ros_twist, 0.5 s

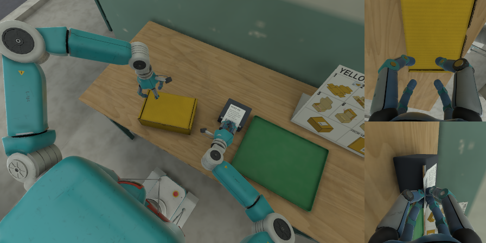R 580 -112 881, 93 9 -37, 32 -68 65, 0, tips 0 -5 123, 8 0 123, 0 8 123, -7 0 123. L 480 240 972, 2 -1 -100, -37 -93 0, 54, tips 0 33 123, 33 0 123, 0 -34 123, -34 0 123. Base. Camera 232 -130 1632, 29 25 -92, 59 -81 -4

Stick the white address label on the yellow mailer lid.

right_twist: {linear: {x: -0.048, y: -0.004, z: 0.029}, angular: {x: 0.00, y: 0.00, z: 0.00}}
right_gripper: {position: 0.000}
right_thumb: {thumb_x: 0.000, thumb_y: 0.002, thumb_z: -0.002}
right_index: {index_x: -0.002, index_y: 0.000, index_z: -0.002}
right_middle: {middle_x: 0.000, middle_y: -0.003, middle_z: -0.003}
right_ring: {ring_x: 0.003, ring_y: 0.000, ring_z: -0.004}
left_twist: {linear: {x: 0.000, y: 0.000, z: 0.000}, angular: {x: 0.00, y: 0.00, z: 0.00}}
left_gripper: {position: 0.053}
left_thumb: {thumb_x: 0.000, thumb_y: 0.000, thumb_z: 0.000}
left_index: {index_x: 0.000, index_y: 0.000, index_z: 0.000}
left_middle: {middle_x: 0.000, middle_y: 0.000, middle_z: 0.000}
left_ring: {ring_x: 0.000, ring_y: 0.000, ring_z: 0.000}
cmd_vel: {linear: {x: 0.000, y: 0.000}, angular: {z: 0.000}}
